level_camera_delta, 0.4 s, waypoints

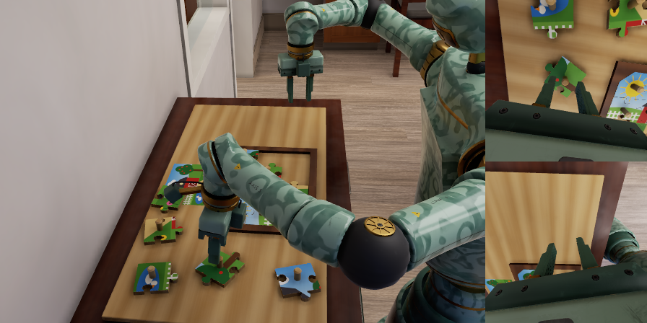R 125 629 1207, 0 100 -2, 99 0 12, 38. L -78 667 679, -12 99 4, 22 -1 97, 37. Base. Camera 1655, -3 57 82, 100 5 0

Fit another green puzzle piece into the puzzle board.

R507499515502499499500 L500500500
